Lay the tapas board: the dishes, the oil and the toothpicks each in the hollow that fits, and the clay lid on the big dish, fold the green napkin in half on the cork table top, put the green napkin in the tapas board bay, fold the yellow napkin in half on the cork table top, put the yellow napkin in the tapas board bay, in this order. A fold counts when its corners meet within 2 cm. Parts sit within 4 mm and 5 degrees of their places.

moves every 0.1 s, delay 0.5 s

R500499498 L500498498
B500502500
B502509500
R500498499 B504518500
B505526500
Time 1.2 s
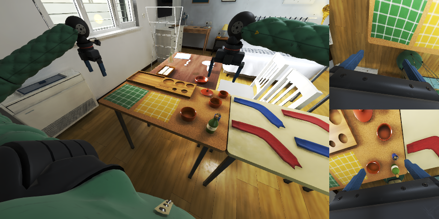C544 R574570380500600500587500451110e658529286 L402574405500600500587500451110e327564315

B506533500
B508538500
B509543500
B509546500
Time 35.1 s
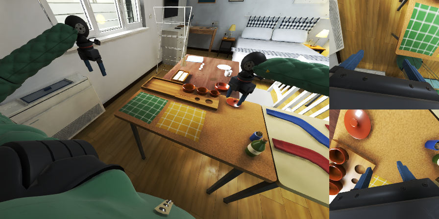C544 R601601369504600503536501407070e673544268 L402574405500600500587500451110e326565315

R506491444
R506492445
R505494446499500501500
R505498452
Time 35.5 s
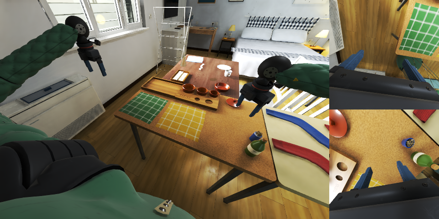C544 R603597345502600502536501407070e682543249 L402574406500600500587500451110e326564315

R504504464
R502507479
R501507490
R501504497
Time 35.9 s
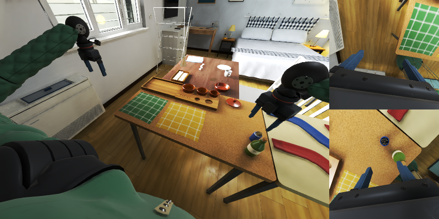C544 R605593322501600502536501407070e688542229 L402574406500600500587500451110e326564315

hold
hold
hold
hold
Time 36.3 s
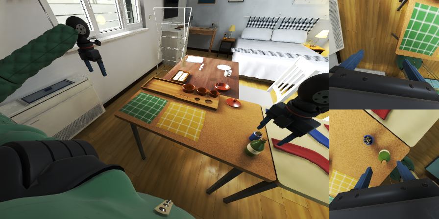C544 R606595310500600501536501407070e690545216 L402574406500600500587500451110e326564316

R500509500e499502506
R500519501e499506507
R500527500e500512505
R500531499e500514504
R501531498
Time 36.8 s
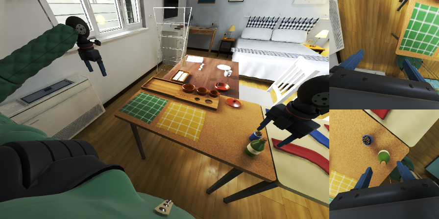C544 R606596309500600501536500407070e690545215 L402574406500600500587500451110e326564316

R501529499500500500500
R500523499
R500517499
R500508499
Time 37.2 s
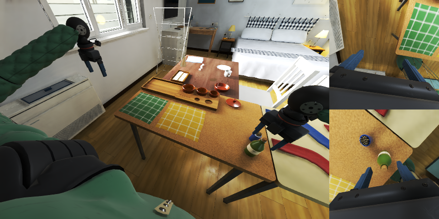C544 R606606310500600500536500407070e690548216 L402574406500600500587500451110e326564315

hold
hold
R501498499500500500460
R501499499500500500460
